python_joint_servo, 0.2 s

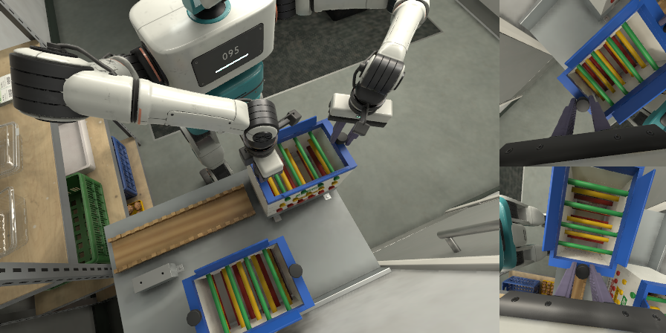R joints 141 17 -130 108 -45 62 161, 392 -83 266, 0 0 -100, 99 -15 0, 30. L joints 106 39 -92 102 -76 95 -161, 443 160 268, 0 0 -100, -71 -71 0, 30. Torso joints 382. Base. Camera 589 -220 912, -33 18 -93, 56 82 -4
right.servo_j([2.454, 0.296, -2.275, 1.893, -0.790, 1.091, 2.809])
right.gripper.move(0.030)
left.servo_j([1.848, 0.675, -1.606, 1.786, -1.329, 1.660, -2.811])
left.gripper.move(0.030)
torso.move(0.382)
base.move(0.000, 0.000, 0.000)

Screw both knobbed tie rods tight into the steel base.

right.servo_j([2.453, 0.292, -2.279, 1.891, -0.786, 1.093, 2.820])
right.gripper.move(0.046)
left.servo_j([1.846, 0.676, -1.607, 1.787, -1.330, 1.658, -2.818])
left.gripper.move(0.046)
